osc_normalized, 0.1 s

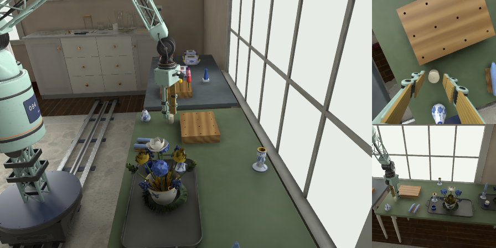R 821 -11 63, 0 1 -100, -50 -87 0, 59. Base. Camera 849 -1296 689, 4 88 -48, 100 -6 -3

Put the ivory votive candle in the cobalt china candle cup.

[0.001, 0.000, -0.016, 0.000, 0.000, 0.000, 0.33, 0.000, 0.000, 0.000]
